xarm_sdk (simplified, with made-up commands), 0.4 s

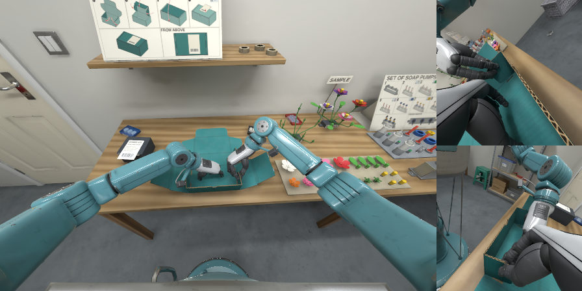R 447 -81 67, -32 -10 -94, -5 100 -9, 0, tips 15 39 124, 21 49 125, 5 52 126. L 469 31 16, 12 2 -99, -15 99 0, 54, tips 13 1 124, 12 -94 125, 7 -44 69. Base. Head 0 48. Camera 143 -1 585, 67 0 -74, 0 -100 0
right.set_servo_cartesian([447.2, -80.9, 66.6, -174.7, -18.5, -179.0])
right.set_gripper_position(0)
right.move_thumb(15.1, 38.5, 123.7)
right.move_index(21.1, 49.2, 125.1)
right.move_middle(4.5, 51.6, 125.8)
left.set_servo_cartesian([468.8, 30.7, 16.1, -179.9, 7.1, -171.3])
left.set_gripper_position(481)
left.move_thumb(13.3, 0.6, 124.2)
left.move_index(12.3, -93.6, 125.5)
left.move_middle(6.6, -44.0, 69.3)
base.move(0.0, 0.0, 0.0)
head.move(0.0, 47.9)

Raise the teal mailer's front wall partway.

right.set_servo_cartesian([448.9, -80.3, 67.1, -174.6, -18.5, -179.0])
right.move_thumb(18.7, 66.3, 109.8)
right.move_index(18.8, 33.3, 116.9)
right.move_middle(4.9, 39.6, 118.8)
left.set_servo_cartesian([464.8, 35.1, -0.8, -179.9, 6.1, -171.7])
left.set_gripper_position(449)
left.move_thumb(15.2, -1.8, 124.6)
left.move_index(15.0, -91.1, 126.2)
left.move_middle(6.5, -44.0, 69.0)
base.move(0.0, 0.2, 0.0)
head.move(0.0, 47.8)
